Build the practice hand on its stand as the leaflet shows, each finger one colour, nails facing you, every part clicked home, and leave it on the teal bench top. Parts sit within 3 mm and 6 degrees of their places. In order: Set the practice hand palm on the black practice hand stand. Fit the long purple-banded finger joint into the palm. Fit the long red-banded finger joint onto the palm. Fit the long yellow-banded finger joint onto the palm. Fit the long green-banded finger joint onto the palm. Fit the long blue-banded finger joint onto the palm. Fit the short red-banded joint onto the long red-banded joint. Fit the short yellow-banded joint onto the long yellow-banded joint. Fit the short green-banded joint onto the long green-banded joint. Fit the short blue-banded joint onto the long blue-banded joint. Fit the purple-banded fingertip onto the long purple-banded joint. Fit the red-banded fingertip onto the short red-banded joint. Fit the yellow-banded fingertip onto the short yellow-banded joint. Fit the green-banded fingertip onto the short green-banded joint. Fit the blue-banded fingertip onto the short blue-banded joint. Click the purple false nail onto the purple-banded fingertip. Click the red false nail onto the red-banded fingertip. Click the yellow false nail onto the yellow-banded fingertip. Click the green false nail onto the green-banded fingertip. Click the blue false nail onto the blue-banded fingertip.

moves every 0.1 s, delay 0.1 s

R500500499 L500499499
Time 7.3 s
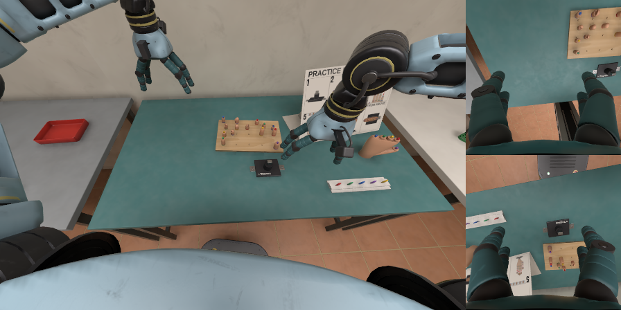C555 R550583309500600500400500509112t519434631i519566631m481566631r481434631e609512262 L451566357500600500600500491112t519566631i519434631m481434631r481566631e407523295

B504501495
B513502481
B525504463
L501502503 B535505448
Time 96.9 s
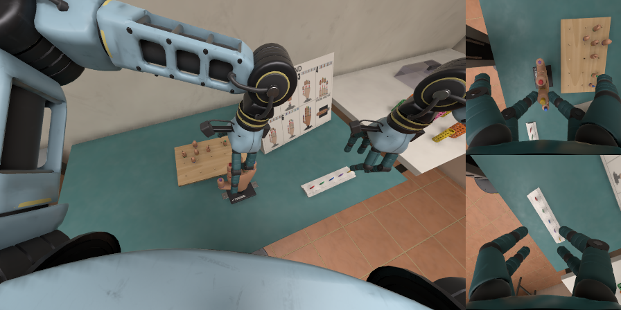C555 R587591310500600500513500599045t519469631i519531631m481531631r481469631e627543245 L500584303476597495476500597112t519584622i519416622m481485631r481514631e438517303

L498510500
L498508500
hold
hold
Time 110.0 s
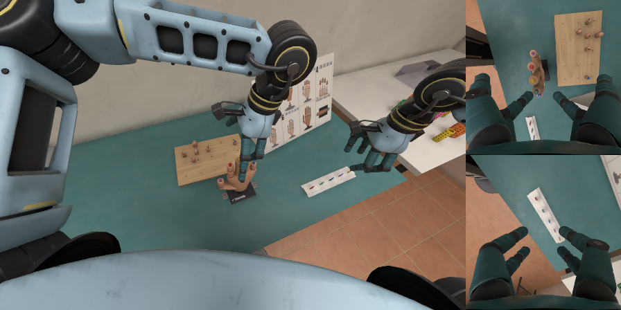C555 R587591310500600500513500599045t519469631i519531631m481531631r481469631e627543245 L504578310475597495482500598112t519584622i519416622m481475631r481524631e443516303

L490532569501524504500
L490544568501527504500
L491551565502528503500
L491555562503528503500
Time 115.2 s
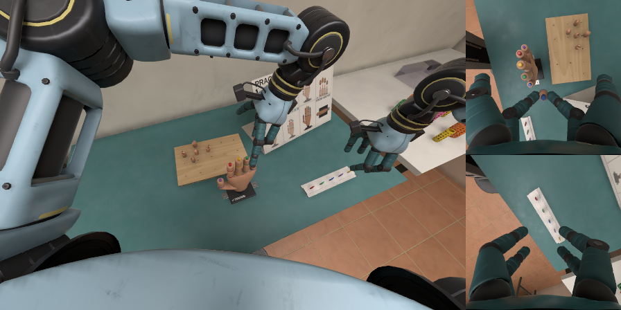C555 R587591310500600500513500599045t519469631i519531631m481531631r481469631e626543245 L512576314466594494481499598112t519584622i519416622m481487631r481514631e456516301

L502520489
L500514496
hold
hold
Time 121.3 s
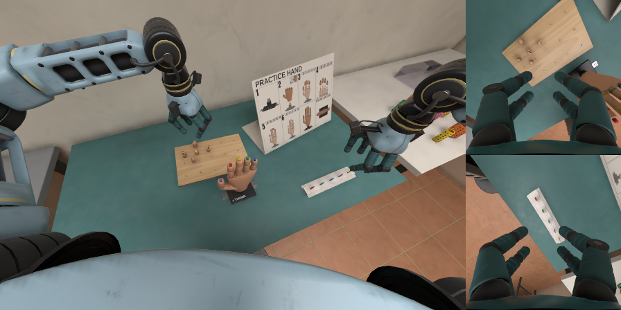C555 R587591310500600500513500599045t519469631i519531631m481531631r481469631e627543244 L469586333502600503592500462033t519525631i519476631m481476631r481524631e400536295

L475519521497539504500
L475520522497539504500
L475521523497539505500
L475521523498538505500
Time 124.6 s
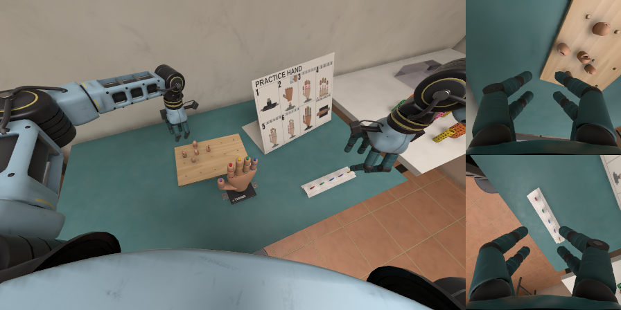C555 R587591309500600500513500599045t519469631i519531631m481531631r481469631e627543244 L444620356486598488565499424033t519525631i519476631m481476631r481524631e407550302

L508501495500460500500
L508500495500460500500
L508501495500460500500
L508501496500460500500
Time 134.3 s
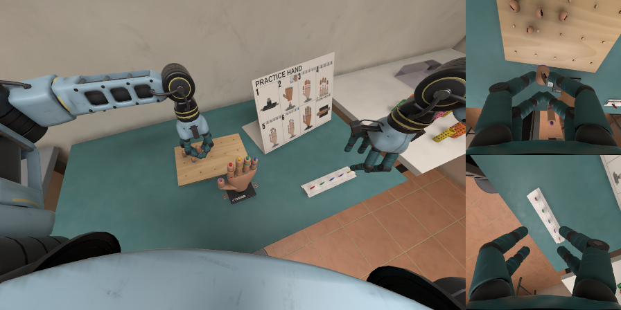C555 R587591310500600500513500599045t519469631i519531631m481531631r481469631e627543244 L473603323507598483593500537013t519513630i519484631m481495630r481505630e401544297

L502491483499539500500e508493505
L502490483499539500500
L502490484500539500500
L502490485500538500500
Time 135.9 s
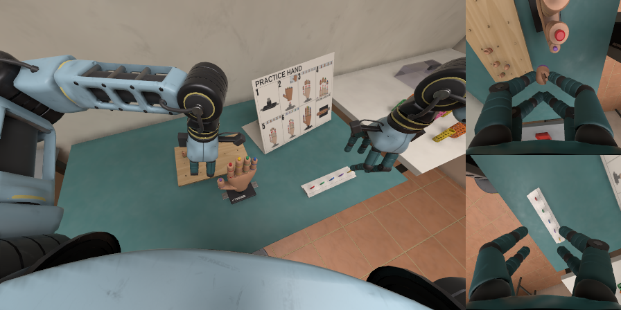C555 R587591310500600500513500599045t519469631i519531631m481531631r481469631e627543244 L479590301482598498509500400013t519513630i519484631m481495630r481505630e413537304

L503511493500508500500t500479489i500536477m500530478r500469477
L501515495t500485493i500529484m500523485r500476485
L500512497t500491497i500520491m500515492r500484492
L499506499
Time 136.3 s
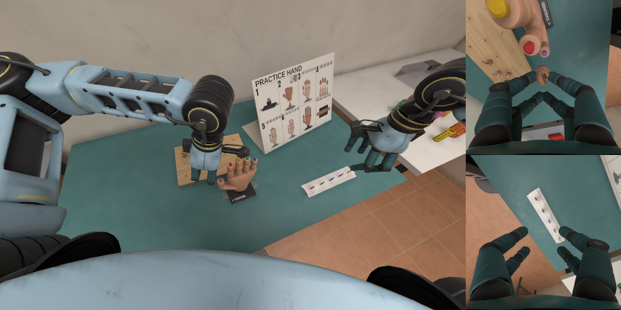C555 R587591310500600500513500599045t519469631i519531631m481531631r481469631e627543244 L481593299482598500496500400013t519514630i519484631m481495630r481505630e415539305

hold
Lt500489496
L499500499
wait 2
L498500499
hold
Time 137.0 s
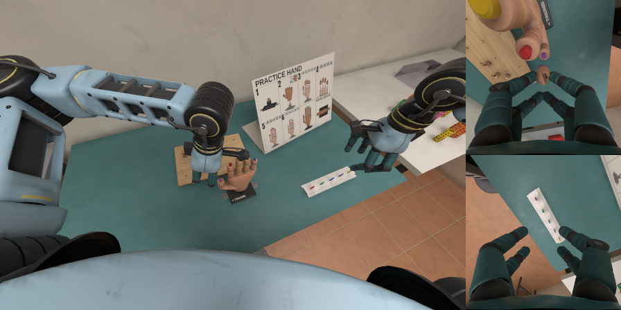C555 R587591310500600500513500599045t519469631i519531631m481531631r481469631e627543244 L481595299482598500496500400014t519515631i519484631m481495630r481505630e415539305

L498501499
hold
L499500499
hold
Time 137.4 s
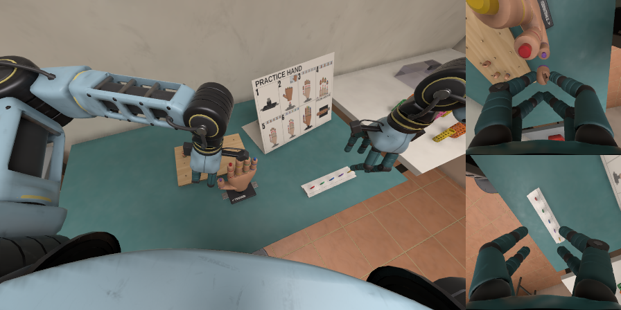C555 R587591310500600500513500599045t519469631i519531631m481531631r481469631e627543244 L481595299482598500496500400014t519515631i519484631m481495630r481505630e415540305

hold
L507499498501500502500
L514499498501500504500
L516500498501500506500
L513501498501500505500
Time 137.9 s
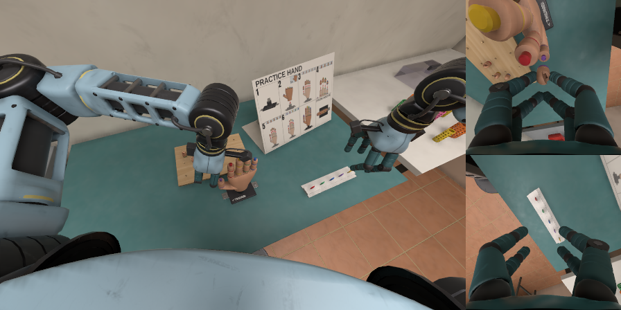C555 R587591310500600500513500599045t519469631i519531631m481531631r481469631e627543244 L483595299480598501496500400014t519515631i519484631m481495630r481505630e419539307

L506503498501500503500
L501505498
L499507499500500500500
L499508499
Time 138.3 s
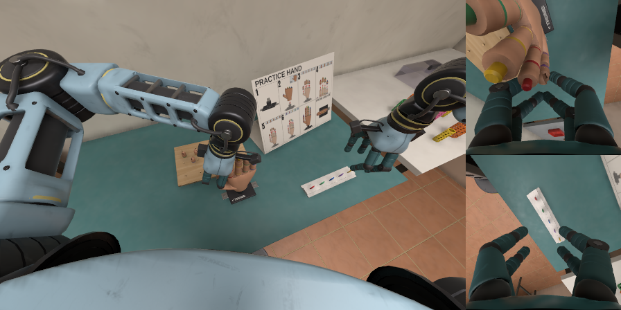C555 R587591310500600500513500599045t519469631i519531631m481531631r481469631e626543244 L486596298475597502496501400014t519515631i519484631m481495630r481505630e424539308

L499508499e501500500
L499509499t500487495i500521491m500517491r500482490
L498509499t500484493i500525488m500521487r500478486
L498509500t500481491i500528485m500524484r500475483
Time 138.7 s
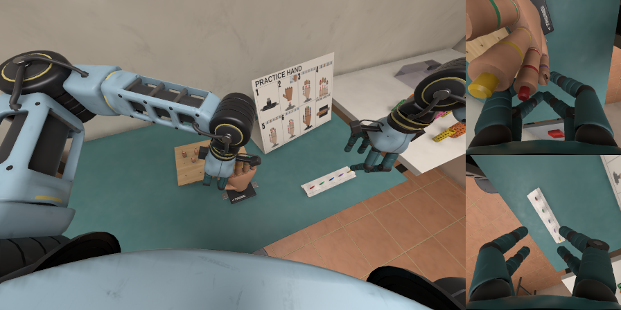C555 R587591310500600500513500599045t519469631i519531631m481531631r481469631e627543245 L486598299475597502496501400014t518515631i519485630m481495630r481505630e425539309

L498509500t500479490i500531482m500527481r500472480
L498507500t500477489i500535479m500530478r500469478
L499507499t501475487i500538476m500533475r500467474
L499506499
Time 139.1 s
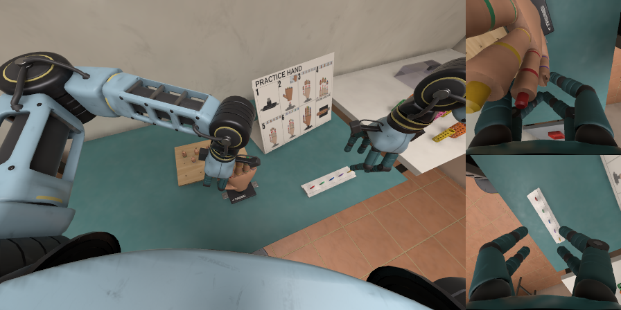C555 R587591310500600500513500599045t519469631i519531631m481531631r481469631e627543245 L486600299475597502496501400013t518514630i519485630m481495630r481505630e425540309

L499503500i500537476
L499499500t500475487
L499499500
hold
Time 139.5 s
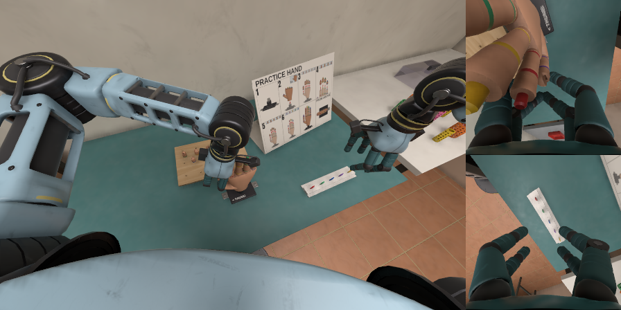C555 R587591310500600500513500599045t519469631i519531631m481531631r481469631e627543245 L486599299475597501496500400013t519514630i519485630m481495630r481505630e425539309

hold
L499500499500500500500
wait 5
Lm500532475r500468474
Lm500531475r500469474
Lt500482492i500528485m500523484r500477484
Lt500495498i500509497m500505496r500495496
Lt500501500i500499500m500495500r500505500
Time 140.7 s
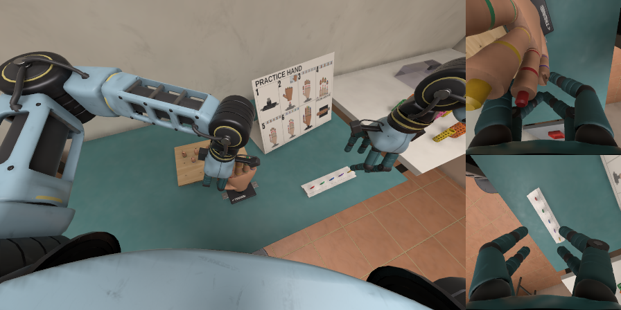C555 R587591310500600500513500599045t519469631i519531631m481531631r481469631e627543244 L486599298475597501496500400013t518514630i519485630m481495629r481505629e424539308

L499500499t500503500i500497500m500493501r500507501
Lt500505500i500495500m500490501r500510501
Lt500512500i500489500m500483501r500518501
Lt500510501i500491500m500485501r500515501
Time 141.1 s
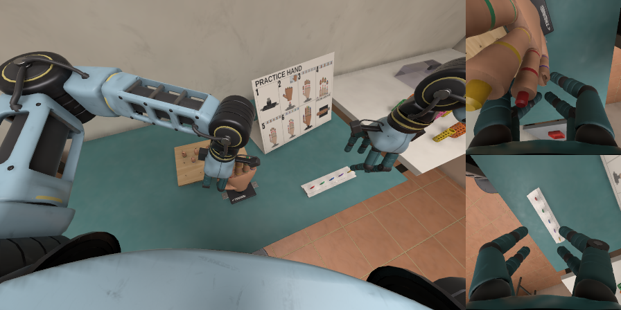C555 R587591310500600500513500599045t519469631i519531631m481531631r481469631e627543244 L486599298475597501496500400020t518517630i519481631m481489630r481511630e424539308

Lt500504501i500497500
hold
hold
Lm500500501
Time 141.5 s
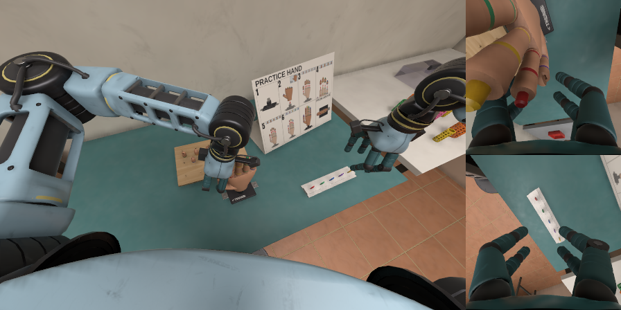C555 R587591310500600500513500599045t519469631i519531631m481531631r481469631e627543244 L486599298475597501496500400034t518525631i519475631m481474631r481525631e424539308

Lr500499500
Lm500501500
hold
L499497499
L499487500500499500500
L495477501500496501500
L485471506500489501500e485478491
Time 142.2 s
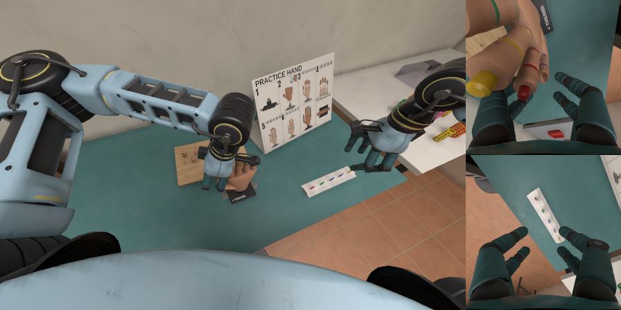C555 R587591310500600500513500599045t519469631i519531631m481531631r481469631e627543244 L486597298475597501497500400033t518525631i519475631m481475631r481525631e424539308

L473473512500481501500e472477486
L462484520500473501500e462487483
L458498527499468501500e460500483
L464512535499464501500e470510488
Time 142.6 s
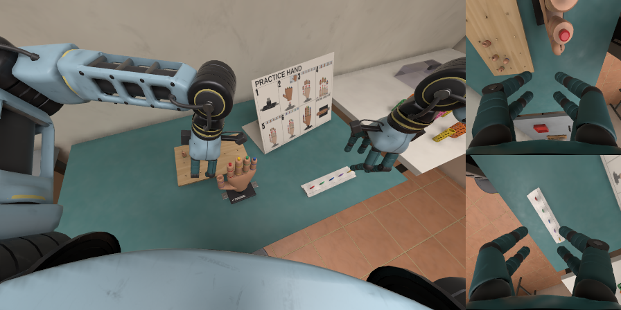C555 R587591310500600500513500599045t519469631i519531631m481531631r481469631e626543244 L476589303475597495521500402033t518525631i519475631m481475631r481525631e416532304

L476521542499462502500
L488528545500461502500
L496532546500461502500
L502534547500461501500
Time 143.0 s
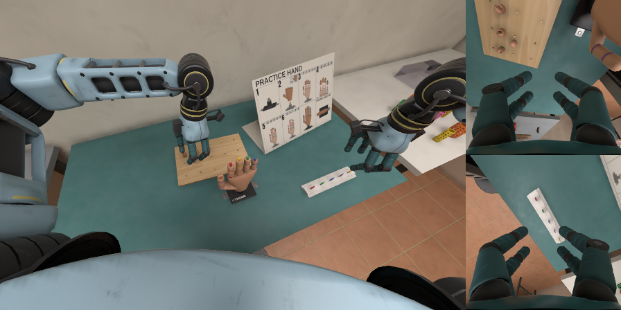C555 R587591310500600500513500599045t519469631i519531631m481531631r481469631e627543244 L469596318479596481563499423033t518525631i519475631m481475631r481525631e408537301

L504536547500462501500
L505538547501463501500
L505539545501466501500
L505540539501471501500
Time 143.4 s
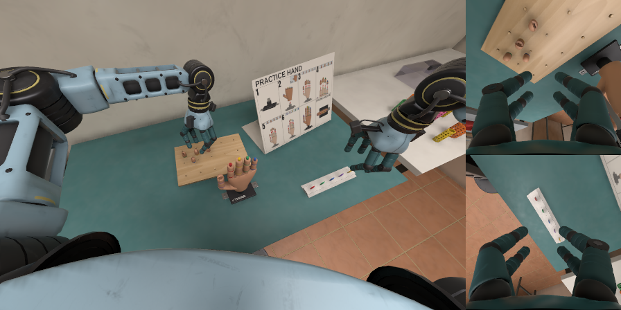C555 R587591309500600500513500599045t519469631i519531631m481531631r481469631e627543244 L470609334488595472592499460033t518525631i519475631m481475631r481525631e414543305

L504539530501478500500
L502534517502487500500
L500526507
L500515501
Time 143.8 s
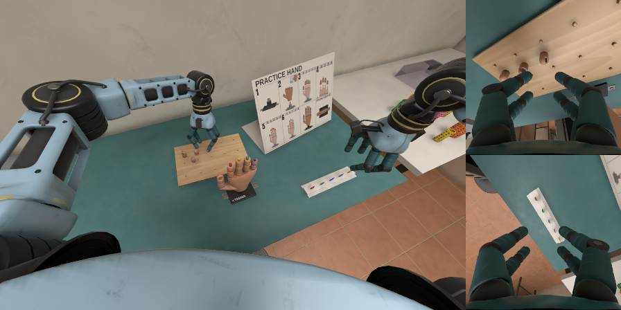C555 R587591309500600500513500599045t519469631i519531631m481531631r481469631e627543244 L471622344495595469599500484033t518525631i519475631m481475631r481525631e421551308

hold
L500502499
hold
hold
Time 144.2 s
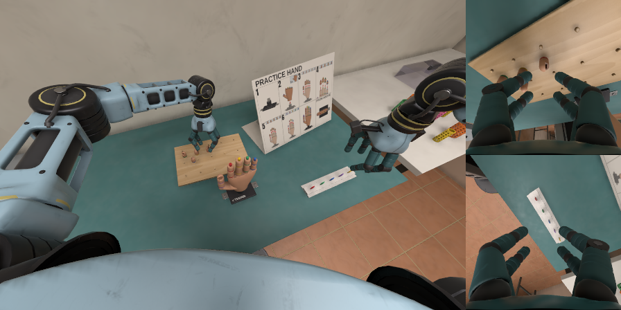C555 R587591309500600500513500599045t519469631i519531631m481531631r481469631e627543244 L471624345495595471599500484033t518525631i519475631m481475631r481525631e422552308

L499506498
L499512498500499500500
L500515498
L500513499
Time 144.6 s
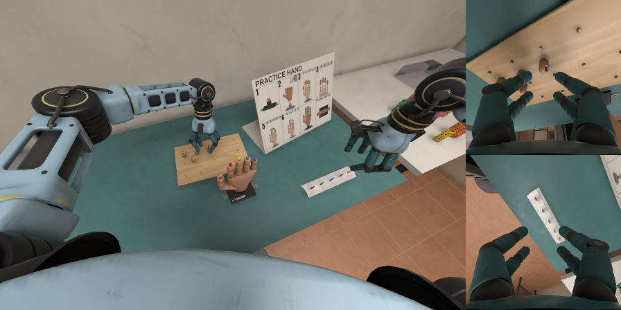C555 R587591309500600500513500599045t519469631i519531631m481531631r481469631e627543244 L471627344495595470599500484033t518525631i519475631m481475631r481525631e422553308

L500511500
L499510499
hold
hold
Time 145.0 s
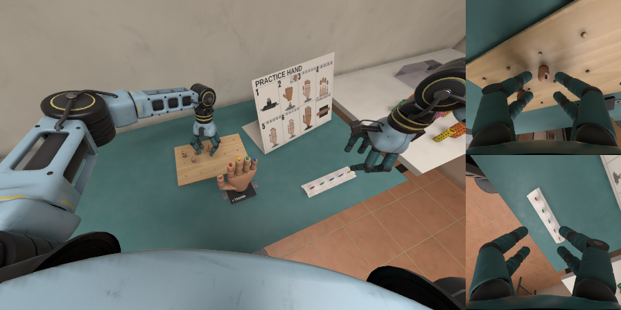C555 R587591309500600500513500599045t519469631i519531631m481531631r481469631e627543244 L472631344495595470599500485033t518525631i519475631m481475631r481525631e423556308

hold
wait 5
L500499499t501495500i500504500m500505500r500496500
hold
Lt500495500i500504500m500505500r500496500
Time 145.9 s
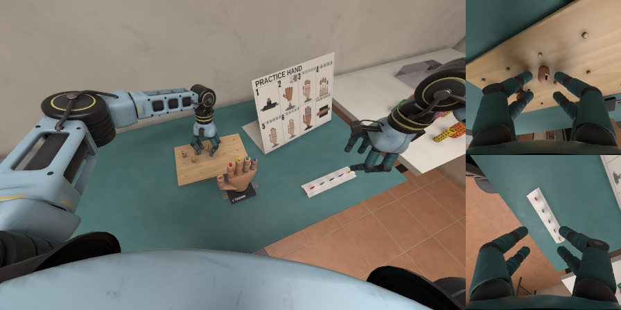C555 R587591309500600500513500599045t519469631i519531631m481531631r481469631e627543244 L472631344495595470599500485029t518522631i519477631m481477631r481523631e423556308

Lt500495500i500504500m500505500r500496500
Lt500495500i500504500m500505500r500496500
Lt500495500i500504500m500505500r500496500
Lt500495500i500504500m500505500r500496500
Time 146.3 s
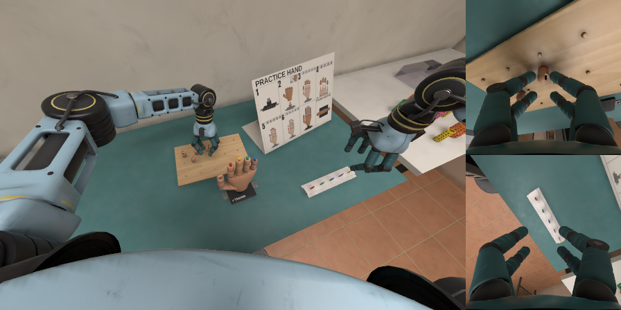C555 R587591309500600500513500599045t519469631i519531631m481531631r481469631e627543244 L472631344495595471599500485018t519516631i519482631m481483631r481519631e423556308

Lt500495500i500504500m500505500r500496500
Lt500500499i500499500m500505500r500496500
Lt500501499m500505500r500496500
Lm500505500r500496500
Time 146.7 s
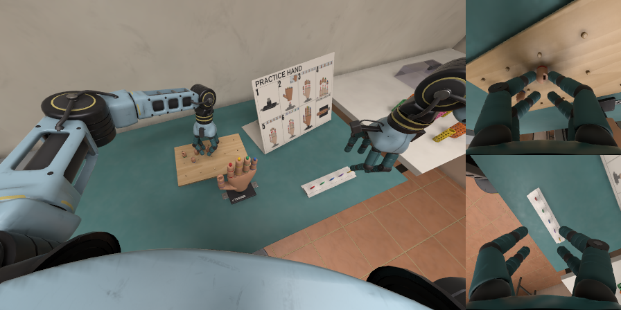C555 R587591309500600500513500599045t519469631i519531631m481531631r481469631e627543244 L472631344495595471599500485016t519514631i519482631m481488631r481514631e423556308

Lm500505500r500496500
Lt500501500m500505500r500501500
Lt500499500i500503499m500502499r500498499
Lt500495499i500509498m500506497r500493498
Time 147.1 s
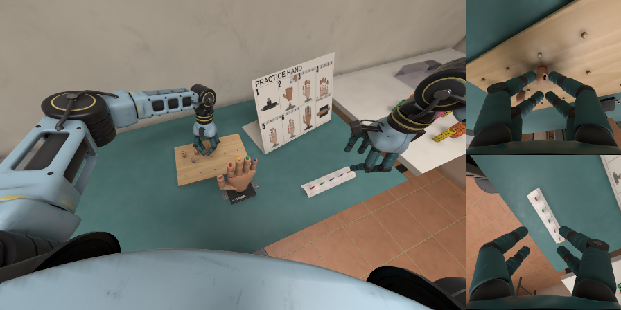C555 R587591309500600500513500599045t519469631i519531631m481531631r481469631e627543244 L472631344495595471599500485018t519515631i519481631m481494631r481511631e423556308

Li500509497r500492497
Lt500495498m500505497
Lt500495498i500508498m500505498
Lr500495498
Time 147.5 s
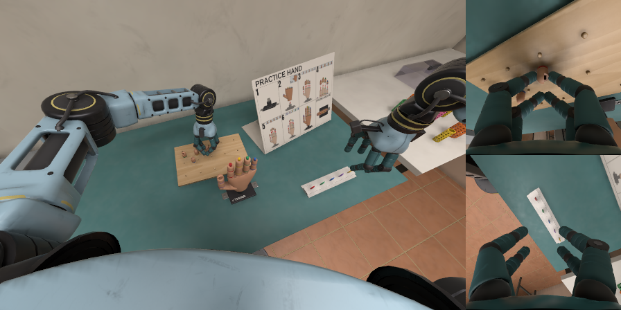C555 R587591309500600500513500599045t519469631i519531631m481531631r481469631e627543244 L472631344495595470599500485014t519514631i519484630m481496630r481508630e423556308

hold
hold
L499489499t500489495i500517492m500514492r500486493
L500476497500502500500t500481491i500530484m500526483r500474484
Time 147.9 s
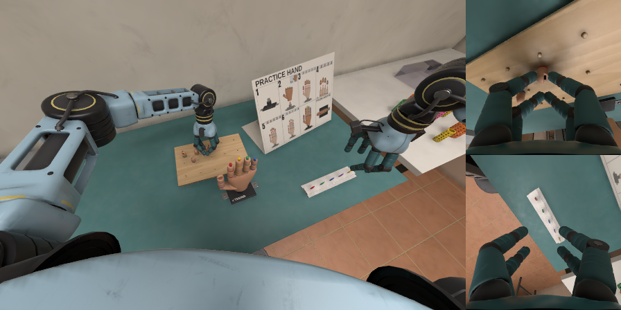C555 R587591309500600500513500599045t519469631i519531631m481531631r481469631e627543244 L472631344495595470599500485014t519514630i519484631m481496630r481508630e423556308

L504460489500508500500t500475486i500537476m500532475r500467476
L508449479500515500500m500532475
L514443468500523500500
L518441460499528500500i500537476
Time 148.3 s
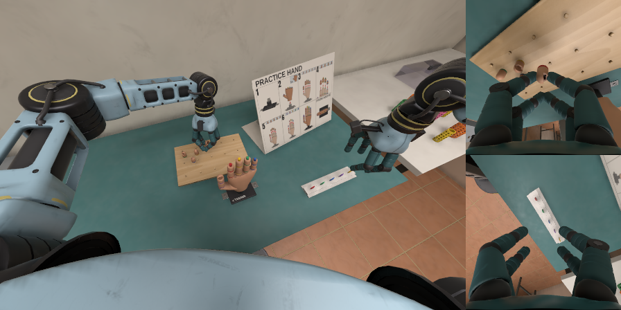C555 R587591309500600500513500599045t519469631i519531631m481531631r481469631e627543244 L474617340492596472596500474011t519512629i519485630m481497629r481507629e420550308

L520441454499531500500t500477488
L521442452499533500500
L522442452499534501500
L522443452498534501500e520462498
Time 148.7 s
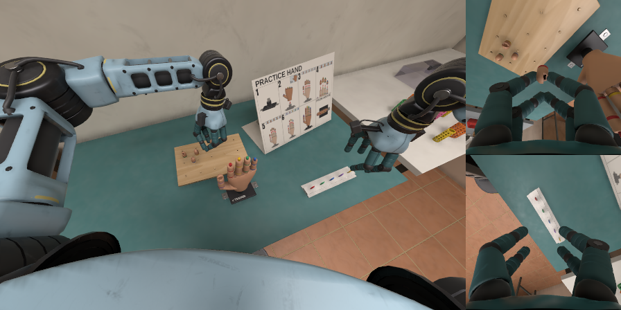C555 R587591309500600500513500599045t519469631i519531631m481531631r481469631e627543244 L481596325483596478580500439011t519512629i519485630m481497629r481507629e420541307

L522445454498531501500e523453494
L521449456498528501500e523452490
L519457461499523500500e522457488
L516466466499518500500e519466488
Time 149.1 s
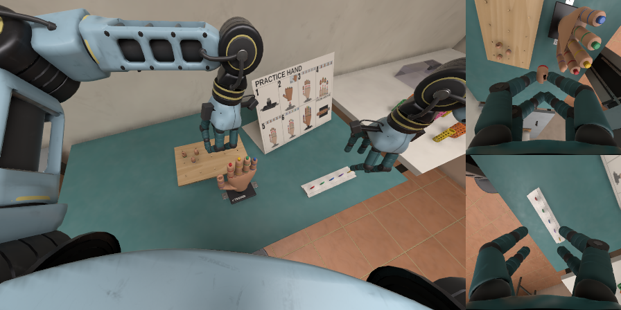C555 R587591309500600500513500599045t519469631i519531631m481531631r481469631e627542244 L489577310474596485552501414011t519512629i519485630m481497629r481507629e426526305

L513479472499513500500
L510491478499508500500
L506504486499504500500
L502512493t500479489i500534478m500529478r500470479
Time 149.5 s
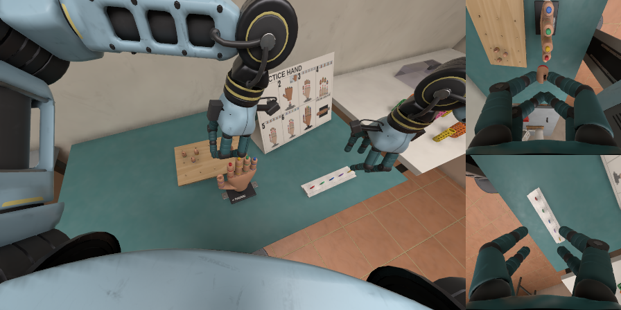C555 R587591310500600500513500599045t519469631i519531631m481531631r481469631e626542245 L494570301472596489538501408011t519512629i519485630m481497629r481507629e432516302

L499511497t500485494i500527486m500522486r500478487
L499506499t500491497i500518492m500514492r500486493
hold
L499500499
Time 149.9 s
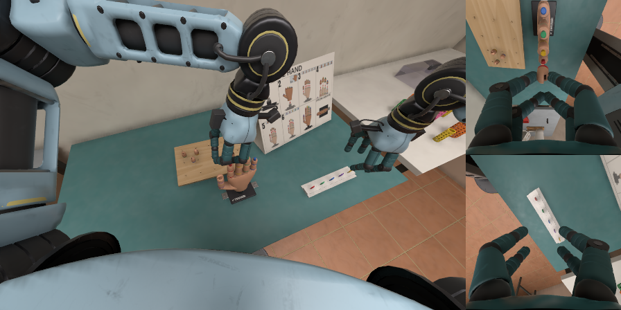C555 R587591310500600500513500599045t519469631i519531631m481531631r481469631e627542244 L494574300472595489538500407012t519513630i519485630m481497629r481507630e433518303

Lt500489496
hold
hold
L498500499
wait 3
L499501499500501502500
L499503499500502504500
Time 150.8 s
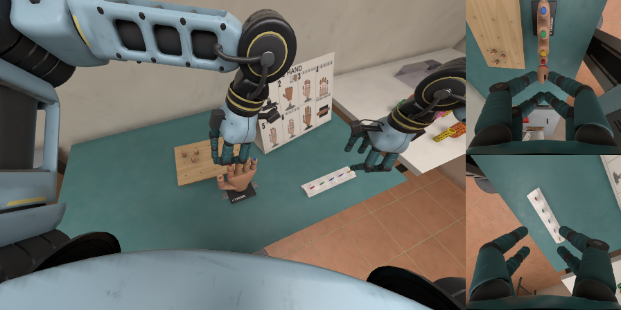C555 R587591310500600500513500599045t519469631i519531631m481531631r481469631e627542244 L494574300472595489538500407012t519513630i519485630m481497629r481507630e433518303

L499506499499503506500
L499508499500503506500
L499510499500502504500
L499510499
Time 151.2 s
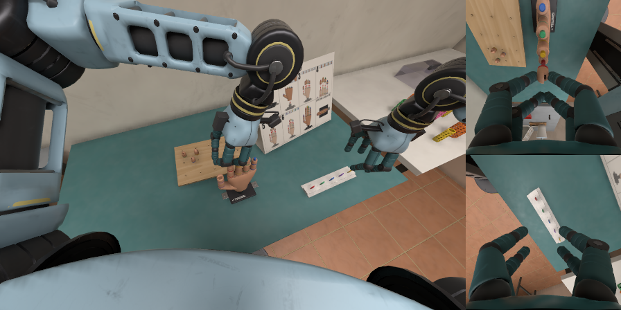C555 R587591310500600500513500599045t519469631i519531631m481531631r481469631e627542244 L494576300466593489535501406012t519513630i519485630m481497629r481507630e436518304

L499510499
L499509499
L499508498
L498508499t500488495i500520491m500516491r500483491
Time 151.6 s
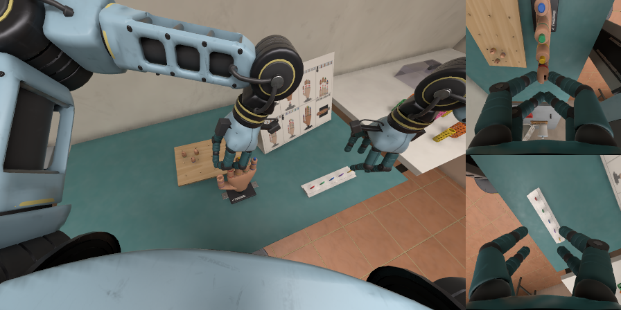C555 R587591310500600500513500599045t519469631i519531631m481531631r481469631e627542244 L494579300465593489534502406012t519513630i519485630m481497629r481507630e438520305

L498509499t500485494i500524489m500520488r500480489
L498509499t500483492i500527486m500523485r500476486
L498509499t500481491i500530483m500526482r500473483
L498507499t500478488i500533479m500529478r500470479
